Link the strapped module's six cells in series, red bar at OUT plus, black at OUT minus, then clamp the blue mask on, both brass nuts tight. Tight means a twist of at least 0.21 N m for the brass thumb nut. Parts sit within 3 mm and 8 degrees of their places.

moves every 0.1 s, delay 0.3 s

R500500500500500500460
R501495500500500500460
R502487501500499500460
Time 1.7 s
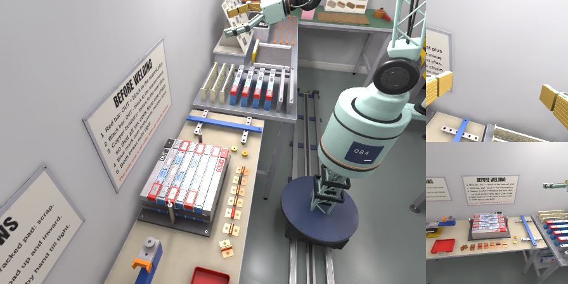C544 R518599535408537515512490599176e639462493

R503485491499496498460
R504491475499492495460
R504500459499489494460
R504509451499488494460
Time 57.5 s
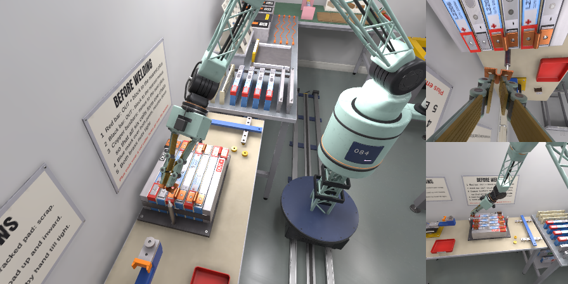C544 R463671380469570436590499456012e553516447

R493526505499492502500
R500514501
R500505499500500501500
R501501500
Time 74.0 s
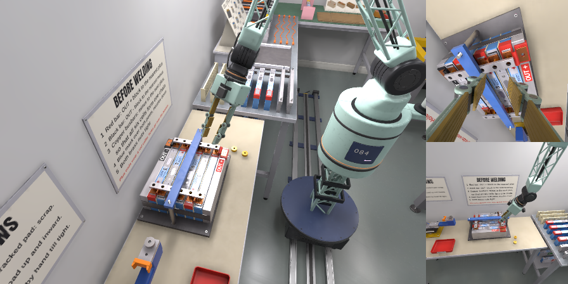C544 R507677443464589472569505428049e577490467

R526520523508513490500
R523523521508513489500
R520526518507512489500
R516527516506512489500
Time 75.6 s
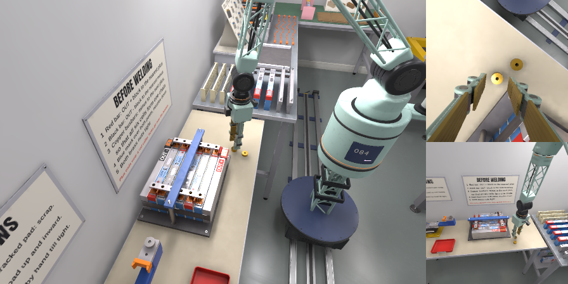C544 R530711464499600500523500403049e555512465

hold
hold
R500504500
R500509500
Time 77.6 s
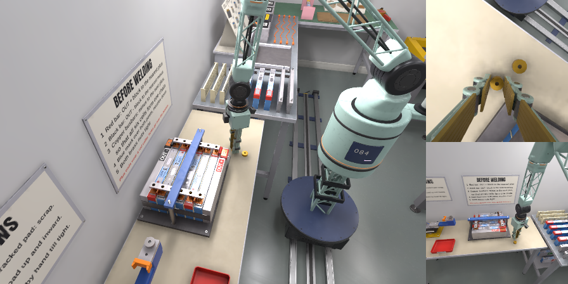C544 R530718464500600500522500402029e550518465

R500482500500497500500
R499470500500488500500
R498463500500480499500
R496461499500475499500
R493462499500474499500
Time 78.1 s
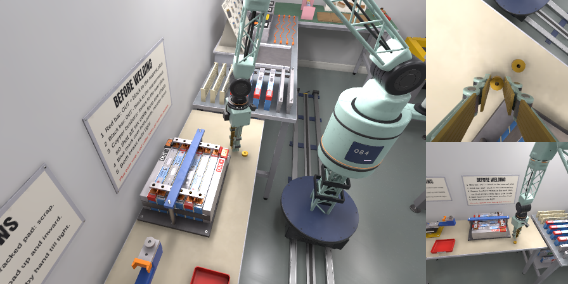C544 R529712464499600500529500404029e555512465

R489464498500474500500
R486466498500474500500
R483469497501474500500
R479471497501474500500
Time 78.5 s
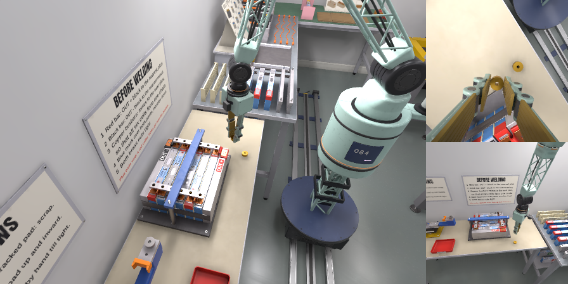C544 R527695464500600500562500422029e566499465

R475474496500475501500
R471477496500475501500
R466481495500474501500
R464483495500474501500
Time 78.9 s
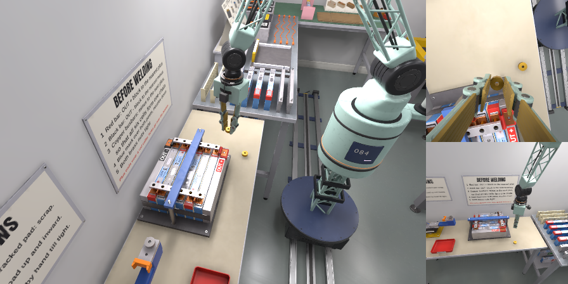C544 R517681462499600500589501455029e573493464

R461486495500474502500
R461487494500474502500
R464491494500474501500
R468495495500476500500
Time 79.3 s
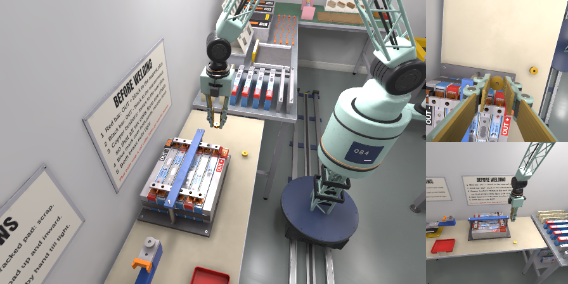C544 R503675460499600500599501488029e572494463

R477500497500482500500
R487503498500488500500
R495504499500493501500
hold
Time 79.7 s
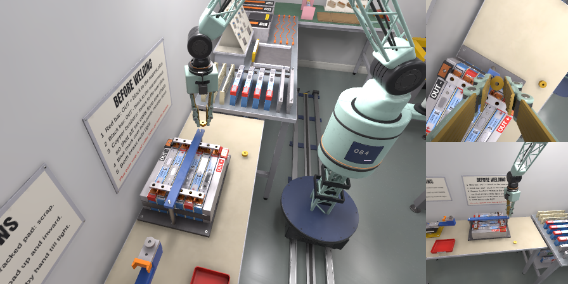C544 R490672458501600500598499522029e567499462

hold
hold
hold
R500504500
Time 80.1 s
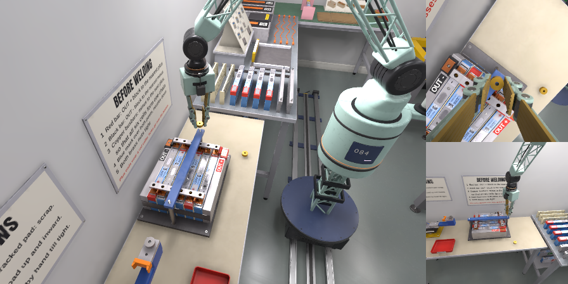C544 R489673458500600500596500528029e566500461

R500508500
R500509500
R500507500
R500506500
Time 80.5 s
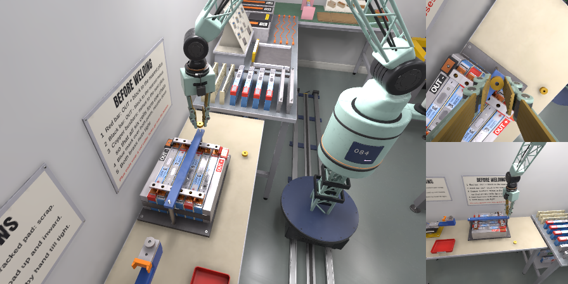C544 R489675458500600500596500528029e565501461

R500507500
R500506500
R500505500
R500503500
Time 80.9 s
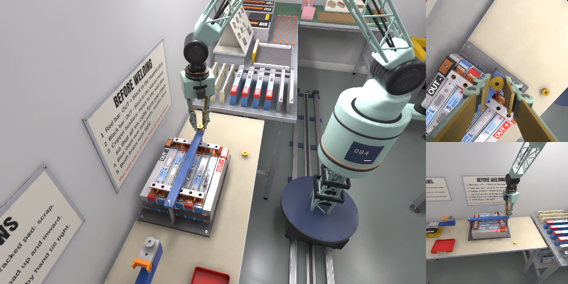C544 R489678458500600500596500528029e564502461

hold
hold
R501501500500518500500
R501501500500535500500
R501501500500542500500
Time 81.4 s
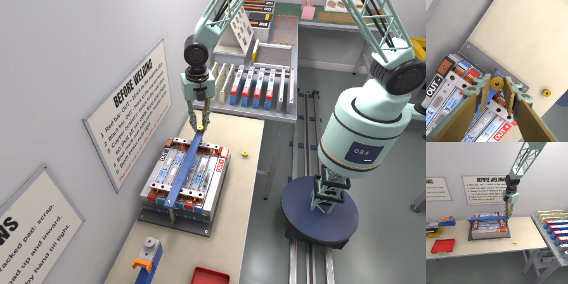C544 R489679458500600500596500528029e563503461

R500501500500542500500
R500501500500543500500
R500501500500543500500
R500501500500542500500
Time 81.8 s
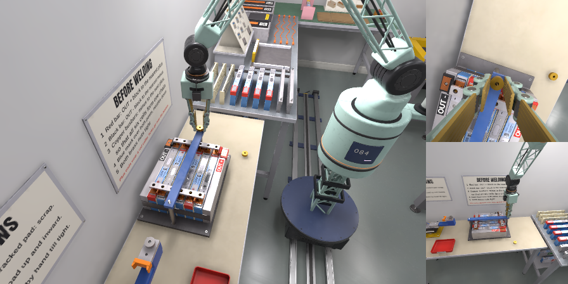C544 R489679458500600500598500480029e563503461

R500501500500542500500
R500501500500542500500
R500501500500543500500
R500501500500543500500
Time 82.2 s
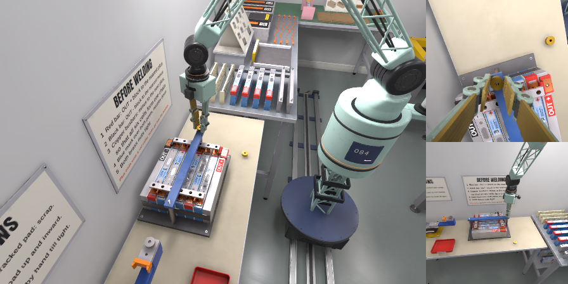C544 R489679458500600500562500422029e563503461

R500501500500542500500
R500501500500542500500
R500501500500542500500
R500501500500542500500
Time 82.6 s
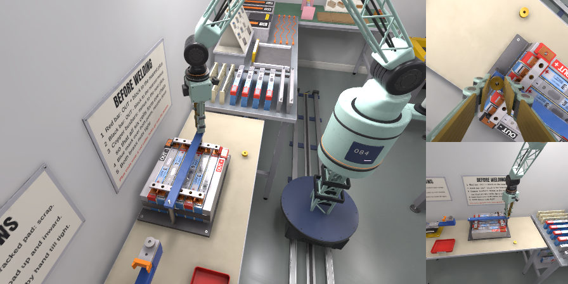C544 R489679458500600500505500400029e563503462

R500501500500542500500
R500501500500543500500
R500501500500543500500
R500501500500542500500
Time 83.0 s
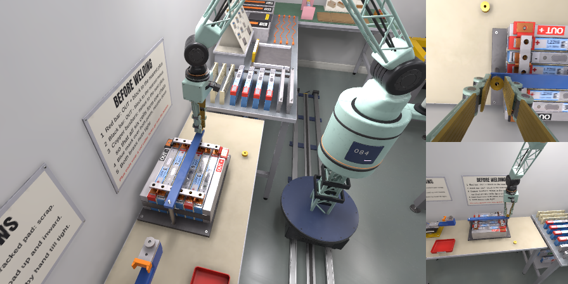C544 R489679457500600500452500412029e563503461

R500500500500542500500
R500500500500542500500
R500500500500542500500
R500500500500542500500
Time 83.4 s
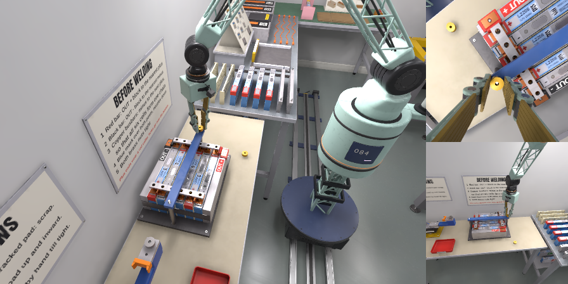C544 R489679457499600500410500457029e563503461

R500500501499542500500
R500500501499542500500
R500500500500542500500
R500500500501542499500
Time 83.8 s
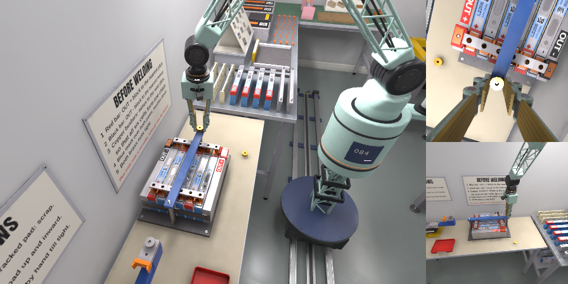C544 R489679457500600500402500518029e563503461

R501500500500542499500
R501500500499542501500
R501500500499539501515
R501500500500525499510
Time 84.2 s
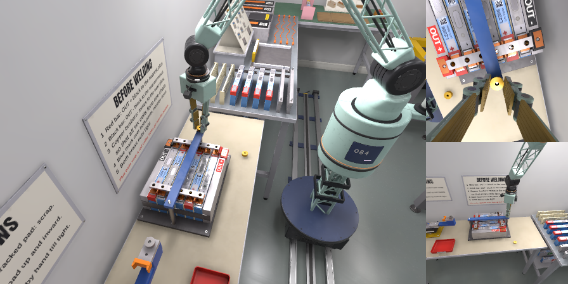C544 R489679457501600501431500572029e563503461

hold
R500500500
hold
hold
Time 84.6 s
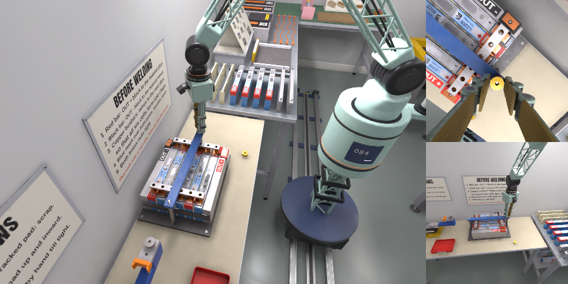C544 R489679458500600500470500595039e563503462

hold
R500500500500483500500
R500500500500466500500
R500500500500458500500
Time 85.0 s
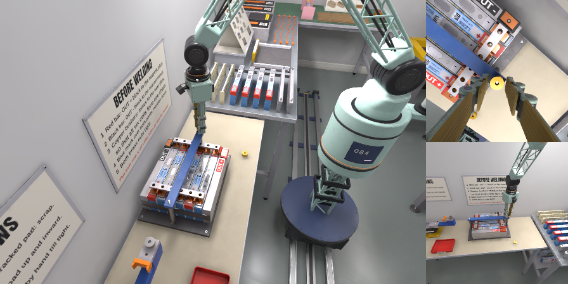C544 R489679458500600500469500595039e563503461

R500500500500459500500
R500500500500459500500
R500500500500459500500
R500500500500458500500
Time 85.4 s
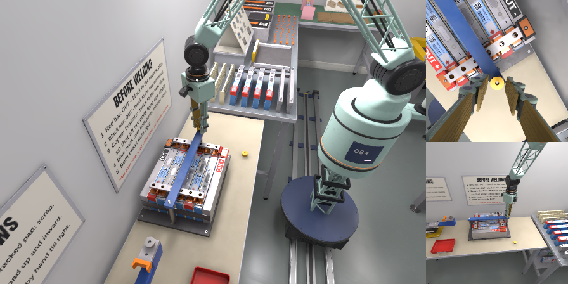C544 R489679458500600500429500570039e563503461

R500500500500459500500
R500500500500459500500
R500500500500459500500
R500500500500459500500
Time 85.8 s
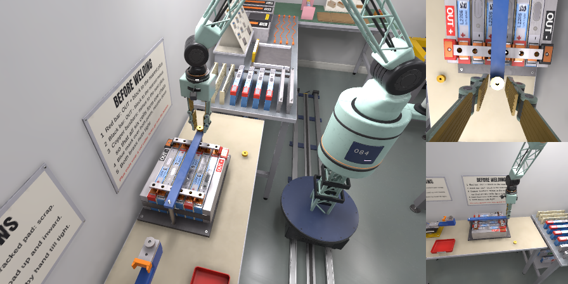C544 R489679458500600500400500509039e563503461

R500500500500459500500
R500500500500459500500
R500500500500459500500
R500500500500459500500
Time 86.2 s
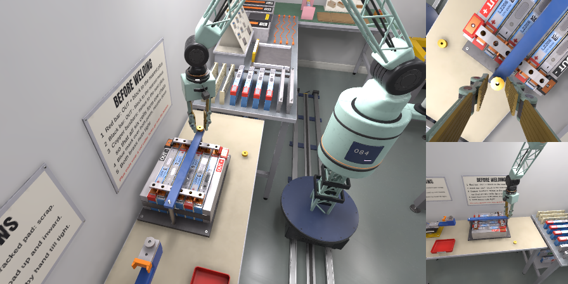C544 R489679458500600500410500457039e563503461

R499500500500459500500
R499500500500459500500
R500500500500459500500
R501500500500459500500
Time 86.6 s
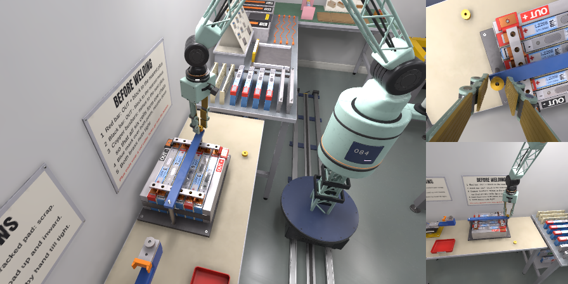C544 R489679458500600500458500409039e563503461

R500500500500459500500
R500500500500459500500
R500500500500459500500
R500500500500459500500
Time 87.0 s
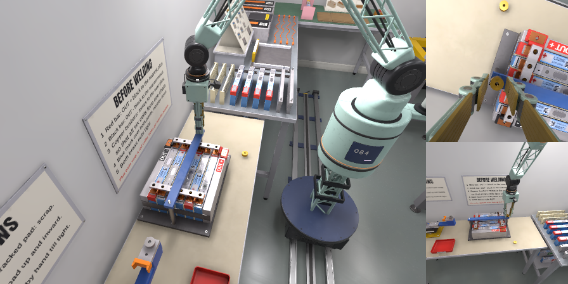C544 R489679458500600500510500400039e563503461

R500500500500459500500
R500500500500459500500
R500500500500459500500
R500500500500459500500
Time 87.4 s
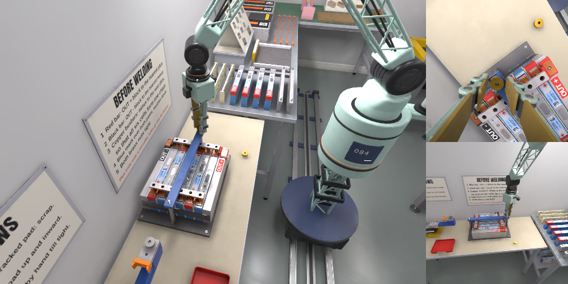C544 R489679458500600500565500424039e563503461

R500500500500459500500
R500500500500459500500
R500500500500459500500
R500500500500459500500
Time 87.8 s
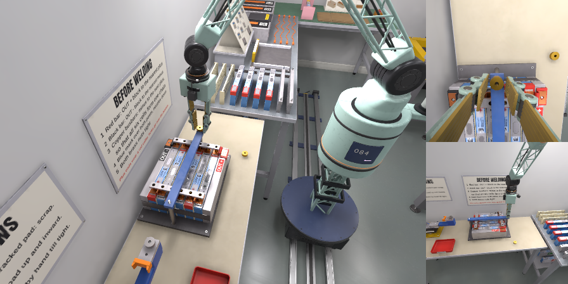C544 R489679458500600500597500476039e563503461

R500500500500459500500
R500500500500459500500
R500500500500459500500
R500500500500459500500
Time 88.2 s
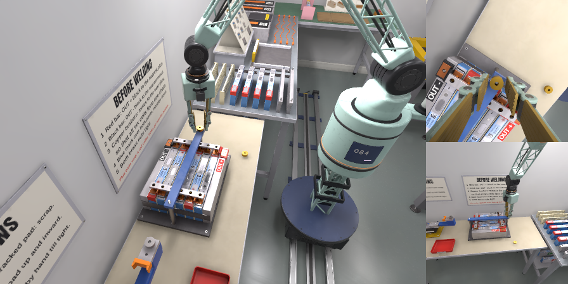C544 R489679458500600500593500536039e563503461

R500500500500459500500
R500500500500459500500
R500500500500464500500
R500500500500479500500
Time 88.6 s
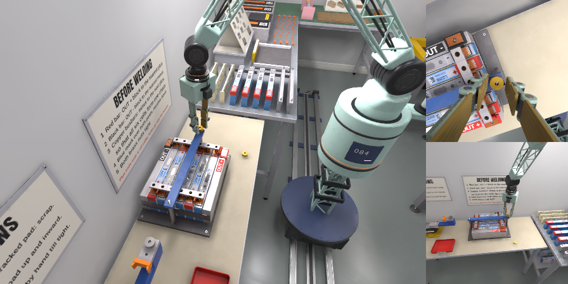C544 R489679458500600500549500587039e563503461

hold
hold
R500500500500500500461
hold
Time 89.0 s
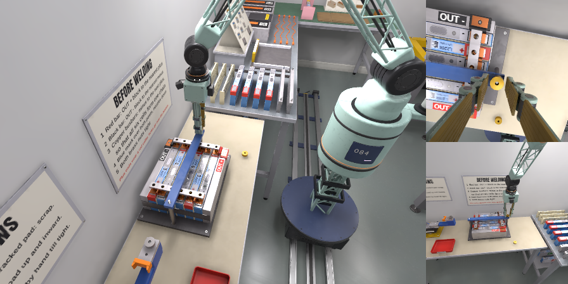C544 R489679458500600500517500599039e563503461

hold
hold
hold
hold
hold
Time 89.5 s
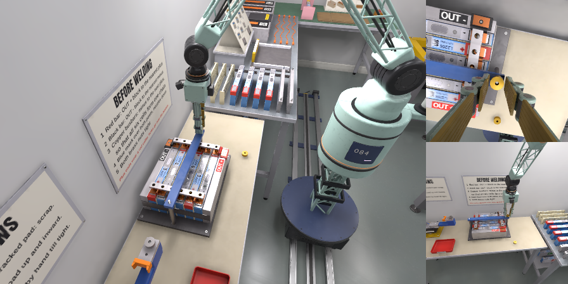C544 R489679457500600500517500599028e563503461

hold
R500500500500517500500
R500500500500535500500
R500500500500542500500
R500500500500541500500
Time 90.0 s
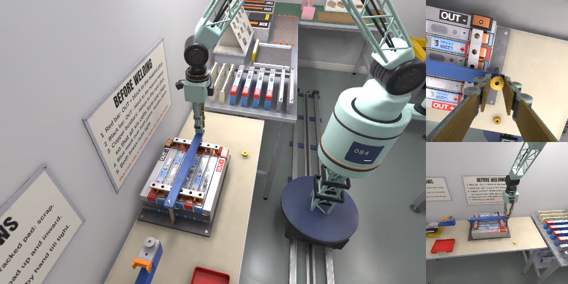C544 R489679457500600500525500597027e563503461

R500500500500541500500
R500500500500541500500
R500500500500541500500
R500500501500541500500
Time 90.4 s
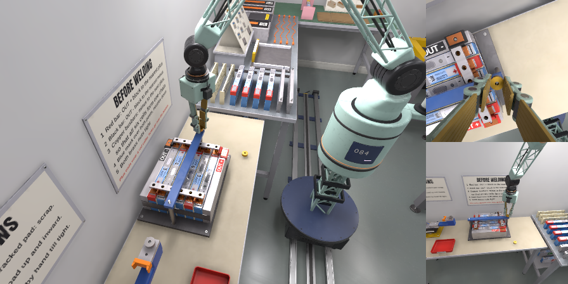C544 R489680457500600500577500564027e563503461

R500500501500541500500
R500500500500541500500
R500500500501541500500
R501500500501541500500
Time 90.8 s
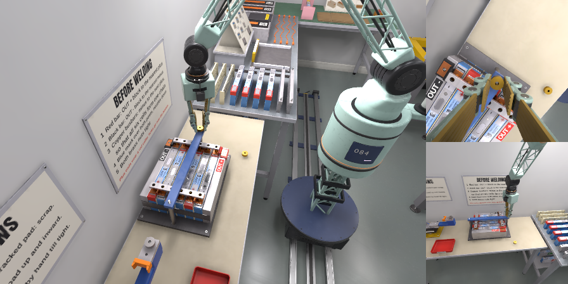C544 R489680457500600500600500508027e563503461

R501500501500541500500
R501500501500541500500
R501500501500541500500
R501500500500541500500
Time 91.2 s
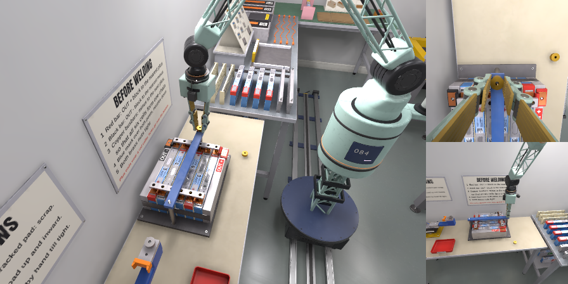C544 R489680457500600500586500449027e563503461

R501500500500542500500
R501500500500541500500
R501500500500541500500
R501500500500541499500
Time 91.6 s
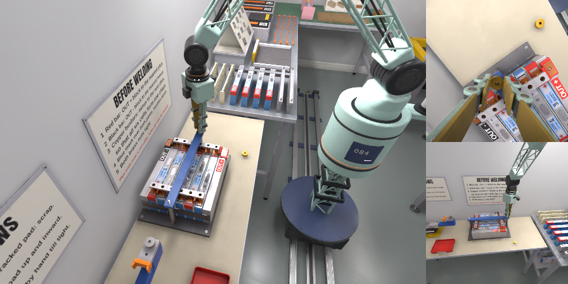C544 R489680457500600500541500409027e563503461

R501500500500542499500
R501500500500542500500
R501500500500541500500
R501500500500541500500
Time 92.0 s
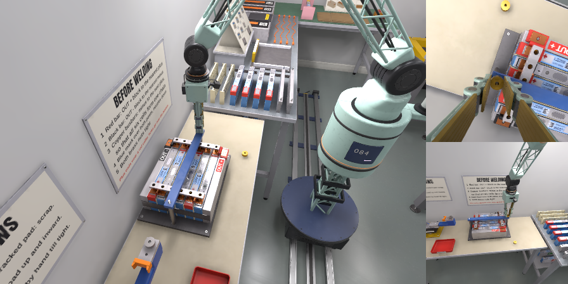C544 R489680458500600500481500402027e563503461

R501500500500541499500
R501500500500541500500
R501500500500541500500
R501500499500541500500
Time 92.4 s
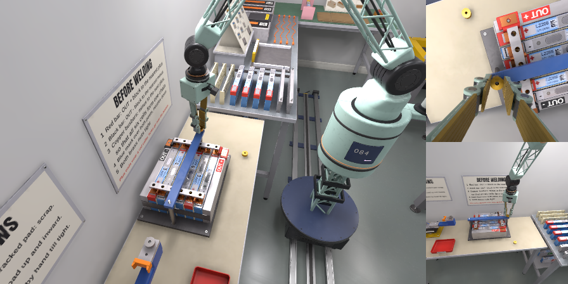C544 R489680458500600500423500436027e563503461

R501500500499541500500
R501500500499541500500
R500500500500541500500
R500500499500541500500
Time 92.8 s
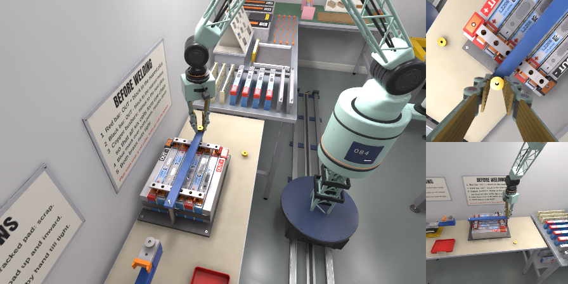C544 R489680458499600500401500484027e563503461

R500500499499541500500
R500500500499541500500
R500500500500541500500
R500500500500541500500
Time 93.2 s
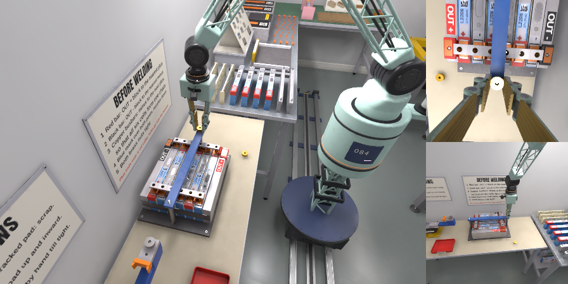C544 R489680458500600500414500551027e563503461

R500500500500542500500
R500500500500537500515
R500500500500521500512
hold
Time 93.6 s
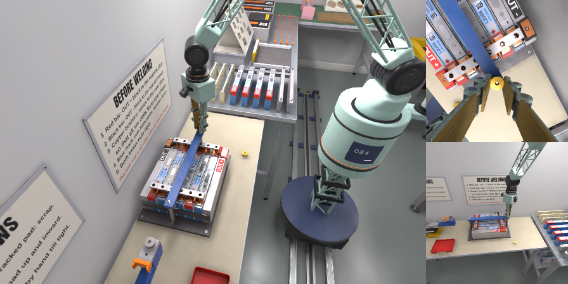C544 R489680458500600500452500588027e563503461

hold
hold
hold
R500500500500483500500
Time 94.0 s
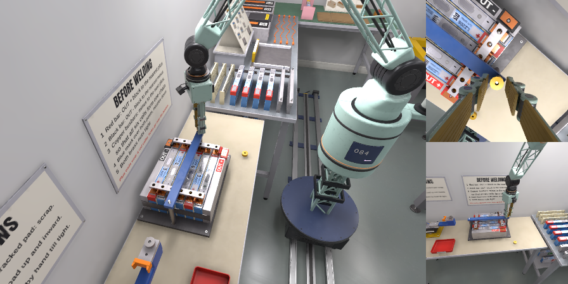C544 R489680458500600500469500595039e563503461

R500500500500466500500
R500500500500458500500
R500500499500458500500
R500500500500459500500
R500500500500459500500
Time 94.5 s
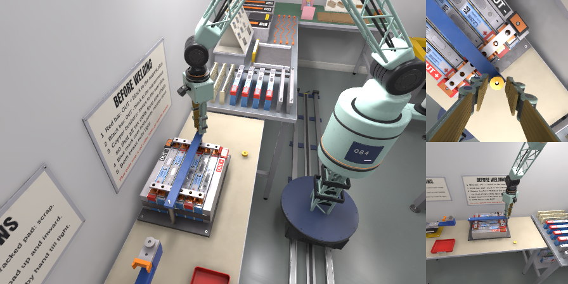C544 R489680458500600500441500581039e563503461

R500500500500458500500
R500500500500459500500
R500500500500459500500
R500500500500459500500
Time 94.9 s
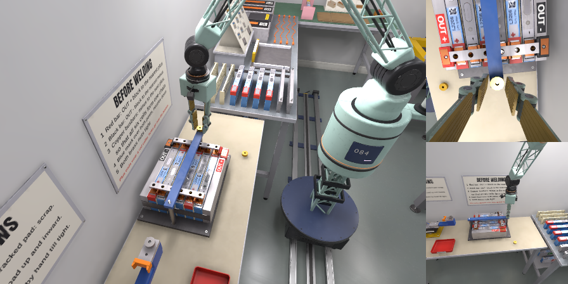C544 R489680458500600500405500531039e563503461

R500500500500459499500
R500500500500459499500
R500500500500459500500
R500500500500459500500
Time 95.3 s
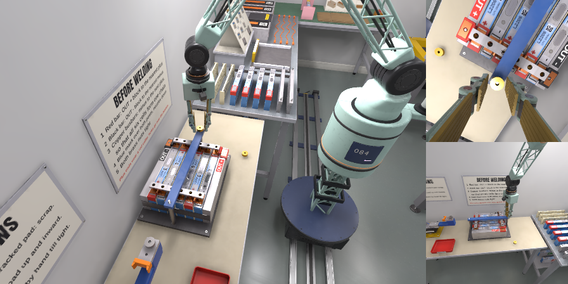C544 R489680457500600500404500471039e563503461

R500500500500459500500
R499500500500459500500
R500499500500459500500
R500499500500459500500
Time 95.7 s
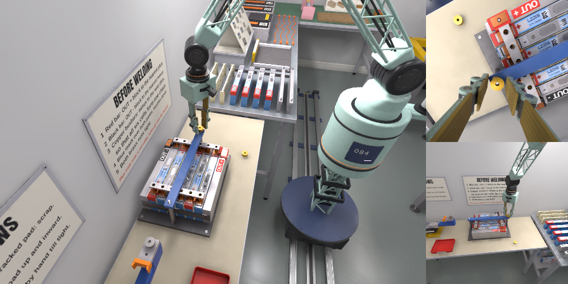C544 R489680458500600500439500421039e563503461

R500501500500459500500
R500501500500459500500
R500500500500459500500
R500500500500458500500
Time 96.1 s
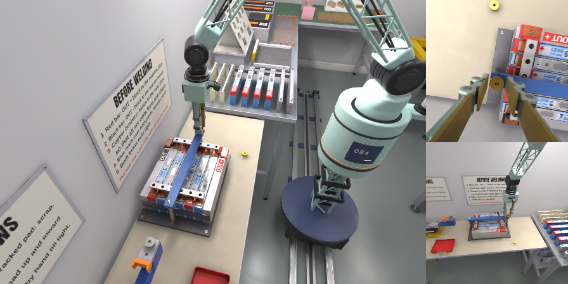C544 R489680457500600500503500400039e563503461

R500500500500458500500
R500500500500459500500
R500500500500460500500
R500499500500459500500
